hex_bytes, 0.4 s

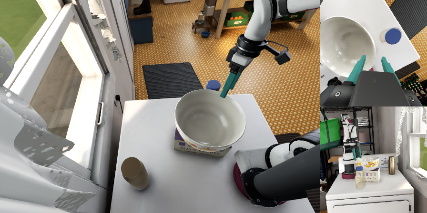R 210 386 348, -9 99 -9, 67 13 73, 47. Camera 1539, -4 80 59, 100 5 0

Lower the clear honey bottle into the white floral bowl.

9DD9646D07277FA818000
